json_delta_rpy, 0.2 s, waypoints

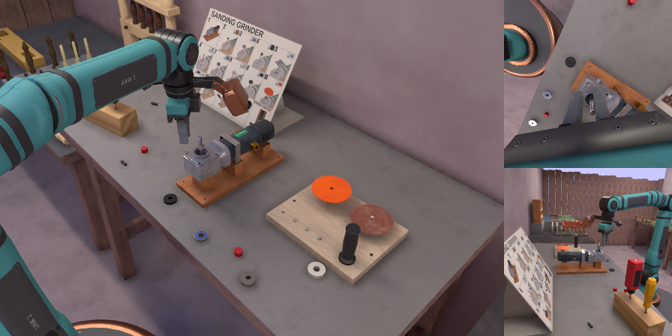R 361 389 175, 0 0 -100, 24 97 0, 20. Base. Camera 341 -538 810, 16 76 -63, 98 -20 0

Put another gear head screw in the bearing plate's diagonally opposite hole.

{"arm": {"position": {"x": 23.3, "y": -19.3, "z": 30.9}, "rotation": {"roll": -0.1, "pitch": 0.1, "yaw": 0.0}, "grip": 0.21}, "base": {"forward": -0.1, "left": 0.0, "turn_left": 0.0}}
